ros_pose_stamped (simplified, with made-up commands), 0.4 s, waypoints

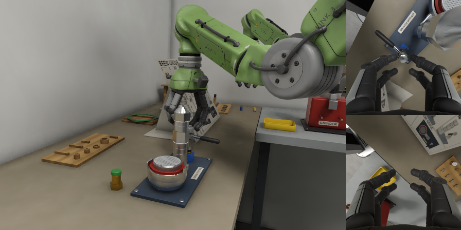R 404 -424 170, 0 0 -100, 90 -43 0, 31, tips 18 -23 146, 18 24 147, -18 24 147, -18 -24 147. L 362 98 103, 0 0 -100, 57 82 0, 27, tips 19 21 146, 18 -21 146, -18 -20 146, -18 21 146. Base. Camera -9 682 287, 57 -79 -22, -81 -59 3
right_pose: {position: {x: 0.4037, y: -0.4242, z: 0.1698}, orientation: {x: 0.846, y: 0.532, z: 0.001, w: 0.000}}
right_gripper: {position: 0.0312}
right_thumb: {thumb_x: 0.0183, thumb_y: -0.0234, thumb_z: 0.1465}
right_index: {index_x: 0.0184, index_y: 0.0238, index_z: 0.1468}
right_middle: {middle_x: -0.0184, middle_y: 0.0236, middle_z: 0.1467}
right_ring: {ring_x: -0.0184, ring_y: -0.0238, ring_z: 0.1468}
left_pose: {position: {x: 0.3624, y: 0.0981, z: 0.1027}, orientation: {x: -0.298, y: -0.955, z: 0.001, w: 0.001}}
left_gripper: {position: 0.0265}
left_thumb: {thumb_x: 0.0187, thumb_y: 0.0215, thumb_z: 0.1462}
left_index: {index_x: 0.0184, index_y: -0.0211, index_z: 0.1462}
left_middle: {middle_x: -0.0184, middle_y: -0.0204, middle_z: 0.1463}
left_ring: {ring_x: -0.0184, ring_y: 0.0212, ring_z: 0.1462}
base: {forward: 0.0000, left: 0.0000, turn_left: 0.000}

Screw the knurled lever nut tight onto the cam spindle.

right_pose: {position: {x: 0.4035, y: -0.4247, z: 0.1698}, orientation: {x: 0.845, y: 0.535, z: -0.001, w: 0.001}}
right_gripper: {position: 0.0313}
right_thumb: {thumb_x: 0.0182, thumb_y: -0.0236, thumb_z: 0.1465}
right_index: {index_x: 0.0184, index_y: 0.0237, index_z: 0.1470}
right_middle: {middle_x: -0.0184, middle_y: 0.0233, middle_z: 0.1466}
right_ring: {ring_x: -0.0184, ring_y: -0.0237, ring_z: 0.1468}
left_pose: {position: {x: 0.3645, y: 0.1023, z: 0.1022}, orientation: {x: -0.141, y: -0.990, z: -0.001, w: 0.000}}
left_gripper: {position: 0.0263}
left_thumb: {thumb_x: 0.0187, thumb_y: 0.0211, thumb_z: 0.1462}
left_index: {index_x: 0.0184, index_y: -0.0203, index_z: 0.1461}
left_ring: {ring_x: -0.0184, ring_y: 0.0215, ring_z: 0.1461}
base: {forward: -0.0005, left: 0.0003, turn_left: 0.000}
